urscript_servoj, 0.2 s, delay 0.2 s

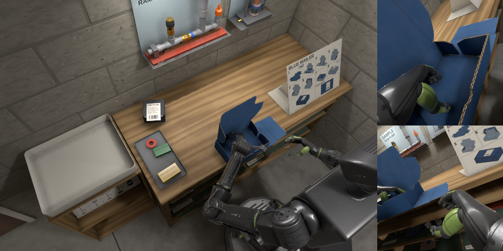R joints -38 14 15 107 116 -37 -37, 305 -231 766, 41 83 -38, 91 -36 19, 60, tips 15 10 124, 22 84 125, 4 84 125, -12 84 121, -28 88 110. L joints 37 24 -57 104 30 -69 24, 452 11 796, 0 -1 -100, -79 61 -1, 66, tips 14 -4 124, 21 -85 125, 4 -84 124, -13 -86 122, -27 -88 109. Torso joints 408. Base. Camera 98 551 1990, 43 -28 -86, -53 -85 0
servoj([-0.6663, 0.2511, 0.2693, 1.8625, 2.0269, -0.6418, -0.6449]) # right
rq_move(96) # right
set_thumb([0.015, 0.010, 0.124]) # right
set_index([0.022, 0.084, 0.125]) # right
set_middle([0.004, 0.084, 0.125]) # right
set_ring([-0.012, 0.084, 0.121]) # right
set_little([-0.028, 0.088, 0.110]) # right
servoj([0.6414, 0.4160, -0.9945, 1.8186, 0.5280, -1.1992, 0.4107]) # left
rq_move(80) # left
set_thumb([0.014, -0.004, 0.124]) # left
set_index([0.021, -0.085, 0.125]) # left
set_middle([0.004, -0.084, 0.124]) # left
set_ring([-0.013, -0.086, 0.122]) # left
set_little([-0.027, -0.088, 0.109]) # left
set_torso([0.408])
set_base([0.000, 0.000, 0.0000])

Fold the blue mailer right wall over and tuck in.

servoj([-0.5230, 0.2399, 0.2248, 1.6832, 2.0621, -0.6507, -0.7394]) # right
rq_move(91) # right
set_thumb([0.015, 0.008, 0.124]) # right
set_index([0.021, 0.085, 0.125]) # right
set_middle([0.004, 0.085, 0.125]) # right
set_ring([-0.012, 0.085, 0.121]) # right
set_little([-0.028, 0.090, 0.109]) # right
servoj([0.6108, 0.4225, -1.0082, 1.7891, 0.5054, -1.1570, 0.4052]) # left
rq_move(120) # left
set_thumb([0.015, -0.009, 0.125]) # left
set_index([0.021, -0.083, 0.126]) # left
set_middle([0.004, -0.084, 0.125]) # left
set_ring([-0.013, -0.087, 0.121]) # left
set_base([0.000, 0.000, 0.0004])
